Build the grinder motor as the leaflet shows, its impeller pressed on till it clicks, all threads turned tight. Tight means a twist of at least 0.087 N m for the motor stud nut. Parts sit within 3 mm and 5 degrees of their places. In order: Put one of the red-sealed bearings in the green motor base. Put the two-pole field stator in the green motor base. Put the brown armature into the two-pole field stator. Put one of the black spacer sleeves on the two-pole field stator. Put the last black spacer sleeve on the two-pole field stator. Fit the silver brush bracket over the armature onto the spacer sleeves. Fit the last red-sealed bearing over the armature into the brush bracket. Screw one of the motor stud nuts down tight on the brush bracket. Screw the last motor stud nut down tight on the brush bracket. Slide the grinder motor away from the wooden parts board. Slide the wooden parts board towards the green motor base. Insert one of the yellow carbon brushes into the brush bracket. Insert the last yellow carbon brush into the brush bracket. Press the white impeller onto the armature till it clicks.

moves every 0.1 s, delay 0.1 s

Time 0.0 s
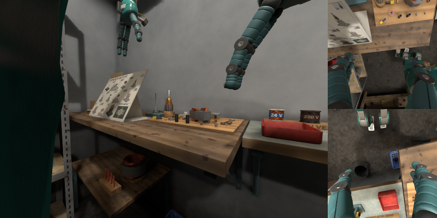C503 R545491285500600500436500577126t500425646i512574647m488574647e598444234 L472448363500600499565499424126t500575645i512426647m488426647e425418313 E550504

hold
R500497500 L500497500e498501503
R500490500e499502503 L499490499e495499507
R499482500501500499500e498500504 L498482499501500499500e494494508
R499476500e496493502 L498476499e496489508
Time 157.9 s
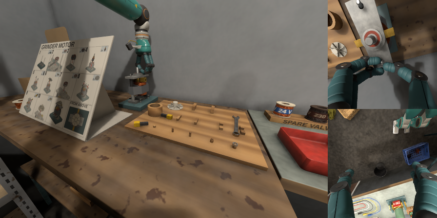C523 R602501199500600500429500571126t500425646i512574647m488574647e593443125 L481516400500600500430500571000t500510630i512489631m488497629e444448335 E544523

hold
L500500500500495500500t500496498i500505498
L500500501500475500500t500499499i500502499
L499500501500453500500t500501500i500499500m500499500e502495499
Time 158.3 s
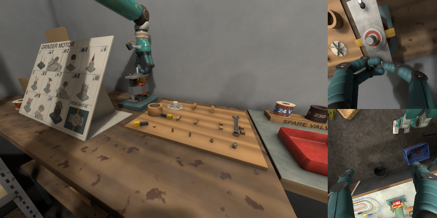C523 R602501199500600500429500571126t500425646i512574647m488574647e593443125 L481516400500600500419500559000t500510630i512489631m488497628e444449335 E544523

L498500501500443500500t500503500i500498500m500497500
L497500500500441500500t500503500i500496500m500496500
L497499499500441500500i500498500
L497500499499449500500t500494499i500506499m500501502
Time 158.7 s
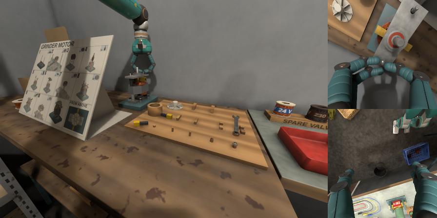C523 R602501199500600500429500571126t500425646i512574647m488574647e593443125 L480515400500600500406500467006t500513630i512486631m488494628e444446335 E544523

L499500500500490500500i500506499
L502500501500535500500t500494500i500506500
L503501501500555500500t500499499i500502499m500499500
L503501500500558500500t500497497i500503497m500500499e502501500
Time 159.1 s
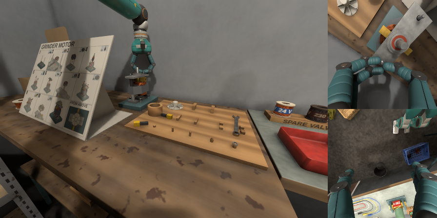C523 R602501199500600500429500571126t500425646i512574647m488574647e593443125 L480515400500600500400500504000t500510631i512489632m488496630e444447335 E544523

L503501499501559500500t500495496i500505496m500501498
L503500499501552500500t500496497i500504497m500502499
L501500500500510500500t500499500i500502500m500500501
L499500501500465500500t500501500i500499500m500498501
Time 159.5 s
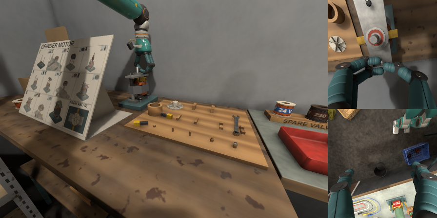C523 R602501199500600500429500571126t500425646i512574647m488574647e593443125 L481515400500600500419500558000t500510630i512489631m488496629e444447335 E544523

L498500501500444500500t500503501i500498501m500496501
L497500500499441500500t500504500i500496500m500495500
L497500499499441500500i500498500
L498500499500448500500t500494499i500506499m500503501e501494499
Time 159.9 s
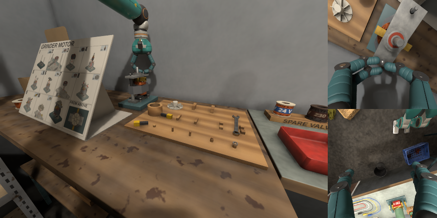C523 R602501199500600500429500571126t500425646i512574647m488574647e593443125 L480515400500600500403500475007t500513630i512486632m488492630e444446335 E544523

L500500500500491500500i500506499m500504501
L502500501500535500500i500506499
L503501501500555500500t500499499i500502499m500500499
L503501500501559500500t500497497i500504497m500501498
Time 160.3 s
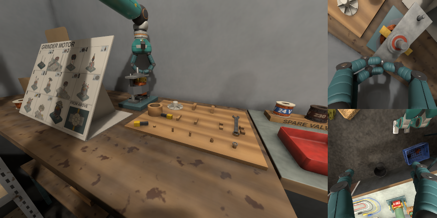C523 R602501199500600500429500571126t500425646i512574647m488574647e593443125 L480515400500600500400500503001t500510631i512489632m488495631e445447335 E544523

L503501499501560500500t500495496i500505497m500502498
L502501499500552500500t500495497i500505497
L501500500500510500500t500499500i500502500m500500501
L500500501500465500500t500501500i500499500m500498501
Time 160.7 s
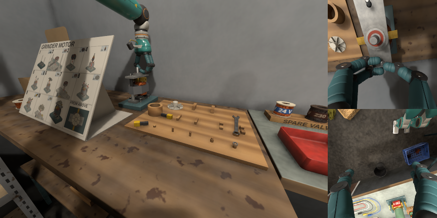C523 R602501199500600500429500571126t500425646i512574647m488574647e593443125 L481515400500600500418500558000t500510630i512489632m488497629e444448335 E544523

L499500501500444500500t500503500i500497500m500496501e503495499
L498501501500440500500t500504500i500496500m500495500
L497500500500440500500m500495500
L497501499499445500500i500499500m500494500
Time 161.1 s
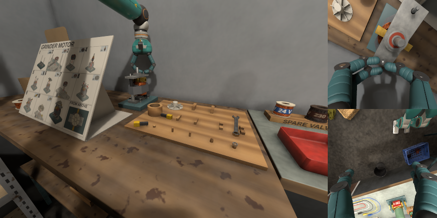C523 R602501199500600500429500571126t500425646i512574647m488574647e593443125 L480516400500600500403500475008t500514630i512486632m488492630e444446335 E544523

L498500499500466500500
L499500500500488500500
hold
Lt500499499i500501499
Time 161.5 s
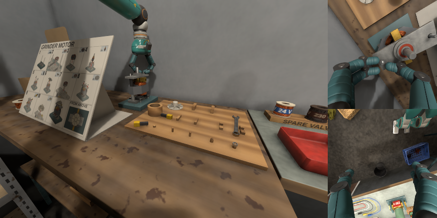C523 R602501199500600500429500571126t500425646i512574647m488574647e593443125 L479516400500600500415500447011t500514630i512486631m488488630e444446335 E544523

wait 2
Li500501500m500500501
L500500499t500496500i500504500m500503501
Lt500495500i500505500m500504501
Li500505500m500505500
Lt500501500i500501500m500506500
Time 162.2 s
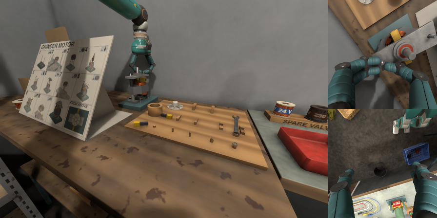C523 R602501199500600500429500571126t500425646i512574647m488574647e593443125 L479516400500600500415500447004t500511630i512489632m488491631e444446335 E544523

Lt500497497i500504497m500503498
Lt500489491i500511493m500508494
Lt500482486i500516489m500513490
Lt500480484i500519488m500513491
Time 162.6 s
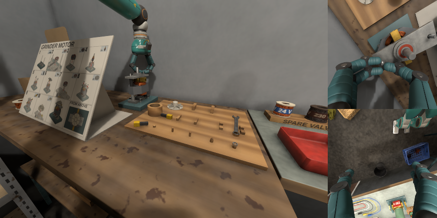C523 R602501199500600500429500571126t500425646i512574647m488574647e593443125 L479516400500600500415500447000t500511629i512489631m488497628e444446335 E544523

Lt500479483i500521487
L500500501m500508496
Lt500479483i500522486
Lt500479483i500523486m500508495
Lm500508494
L500501501500502500500
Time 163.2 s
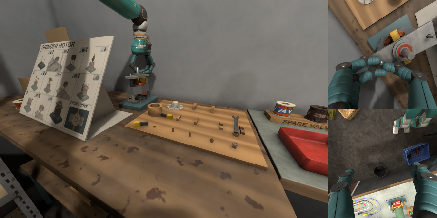C523 R602501199500600500429500571126t500425646i512574647m488574647e593443125 L479516400500600500415500447000t500509630i512488632m488502626e444446335 E544523

L501501502500513500500
L501501502500524500500
L502501502500529500500
L502501502500530500500t500478482i500524484m500508494
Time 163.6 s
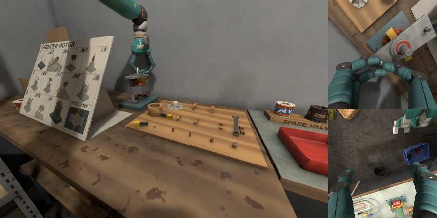C523 R602501199500600500429500571126t500425646i512574647m488574647e593443126 L479516400500600500403500474000t500509630i512488632m488503626e444447335 E544523

L502501502501530500500
L502501502501530500500
L503501502500531500500e504500500
L503501502500528500500
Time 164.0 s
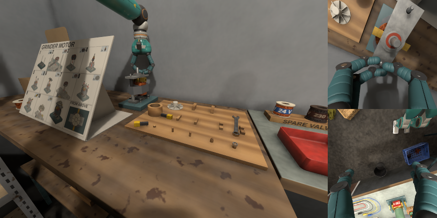C523 R602501199500600500429500571126t500425646i512574647m488574647e593443126 L480516400500600500401500513000t500508630i512488632m488503626e444447335 E544523

L503501502500518500500
hold
hold
hold
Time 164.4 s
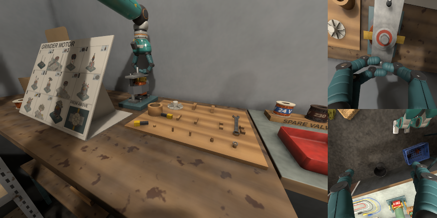C523 R602501199500600500429500571126t500425646i512574647m488574647e593443126 L480515400500600500406500534000t500508630i512488633m488503626e444447335 E544523

L502501501501513500500
L503501501501526500500
L503501500500530500500
L504501500500530500500
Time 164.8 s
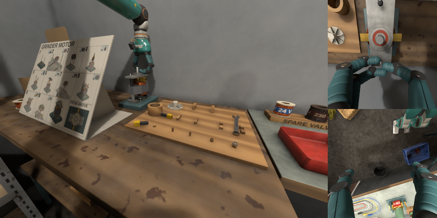C523 R602501199500600500429500571126t500425646i512574647m488574647e593443126 L480515400500600500417500555000t500508630i512488633m488502626e444447335 E544523

L504501500500531500500
L503501500500529500500
L502501500500518500500t500479483i500525483m500509494
L502501500500507500500
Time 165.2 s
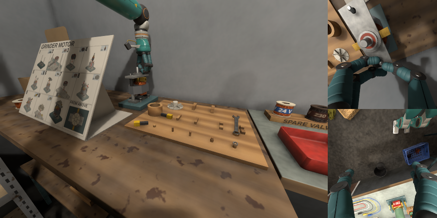C523 R602501199500600500429500571126t500425646i512574647m488574647e593443125 L481515400500600500446500584000t500508630i512488633m488502626e444448335 E544523

hold
Li500526482
Lt500484488i500521487m500507495
Lt500494496i500508496m500502498
Lt500501500i500499500m500499500
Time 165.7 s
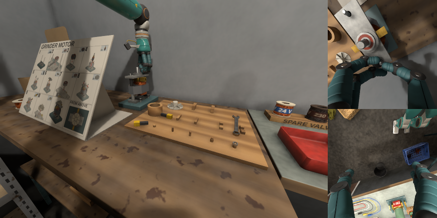C523 R602501199500600500429500571126t500425646i512574647m488574647e593443125 L481515400500600500448500586000t500508630i512488633m488502626e444448335 E544523

Lt500502500i500498500m500498500
Lt500504500i500496500m500497500
L500501500t500505500i500494500m500496500
Lt500507500i500492499m500487503
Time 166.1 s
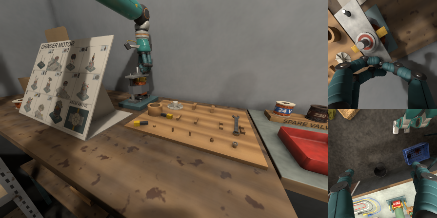C523 R602501199500600500429500571126t500425646i512574647m488574647e593443125 L481515400500600500449500586001t500511630i512486632m488500626e444448335 E544523

Li500493499m500487504
Li500495498m500489503
Li500502499m500494502
Li500505499
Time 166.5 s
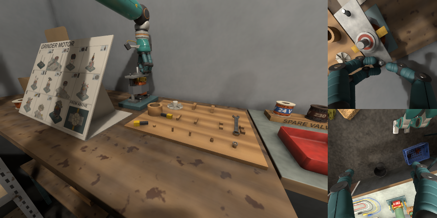C523 R602501199500600500429500571126t500425646i512574647m488574647e593443125 L481515400500600500449500586015t500516630i512480631m488488629e444448335 E544523

hold
hold
L506496490500504500500
L514492480500508500500t500499500
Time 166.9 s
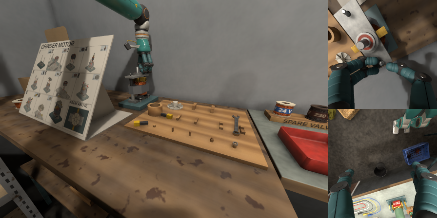C523 R602501199500600500429500571126t500425646i512574647m488574647e593443125 L482515398500600500451500587014t500516630i512485630m488486630e443447335 E544523

L521493470500512500500
L529495460500515500500t500493496
L537498450499518499500t500482492e492486494
L539500443498519500500t500470488
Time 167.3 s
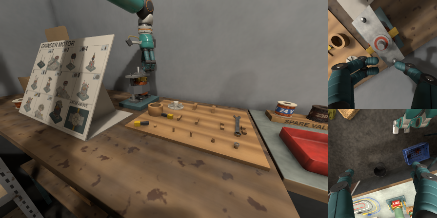C523 R602500199500600500429500571126t500425646i512574647m488574647e594443125 L490512388500600503466497594040t500543638i512485630m488486630e438441332 E544523

L534502440497518501500t500462484
L529504439496517501500t500455480
L528504441496517501500t500456476
L530499454498517500500t500494497i500501501
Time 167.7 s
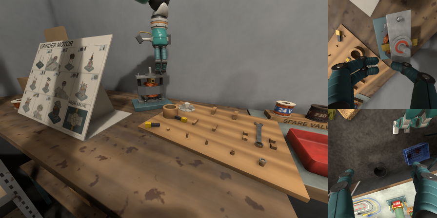C523 R602501199500600500429500571126t500425646i512574647m488574647e593443126 L504513366500600501494499600006t500509624i512485630m488486630e439439332 E544523

L532501457498518500500t500509506e516492499
L531501457499518500500t500513509
L530499455500518500500t500509506
L530499455500517499500
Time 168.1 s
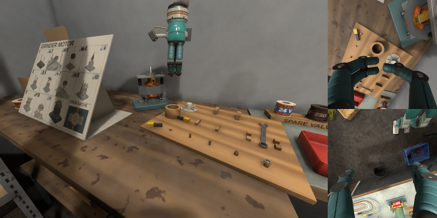C523 R602500199500600500429500571126t500425646i512574647m488574647e593443125 L517512346499600500521500598010t500513627i512486631m488486630e447435331 E544523

L530500456499517499500
L530501456499518500500
L530503456500518500500e533495495
L530506457500517500500e536496493
